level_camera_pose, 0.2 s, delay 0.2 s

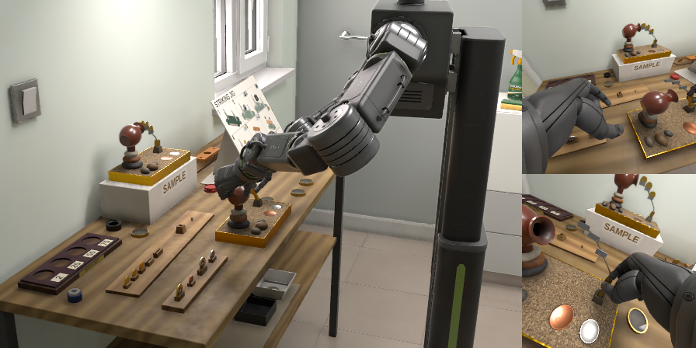R -7 653 1690, -17 92 -35, -94 -5 34, 0, tips 17 41 100, 12 57 106, 5 38 52, -8 36 47, -18 35 43. L -59 554 1426, 12 82 56, 98 0 -21, 26, tips 13 -13 104, 13 -66 105, 5 -37 62, -8 -34 56, -18 -33 50. Base. Camera 721, 0 34 94, 100 0 0
R498663673483592465406495534000t500500500i500500500m500500500r500500500l500500500 L485638606512582556598500479026t500500500i500500500m500500500r500500500l500500500 B500500500

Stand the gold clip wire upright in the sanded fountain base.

R498667672484594470406495535000t502528481i511453469 L485638606512582556598500479025t500499500i500501500
